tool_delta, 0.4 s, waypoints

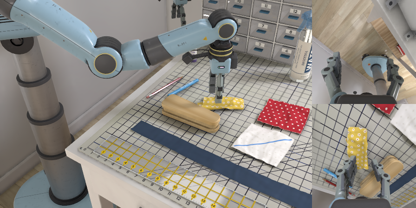R 160 612 820, 1 100 1, -4 1 -100, 40. L 78 634 1390, 0 100 0, 20 0 -98, 104. Camera 665, -3 61 79, 100 4 0

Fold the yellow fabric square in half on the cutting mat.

R504500500500500529527 L499500500
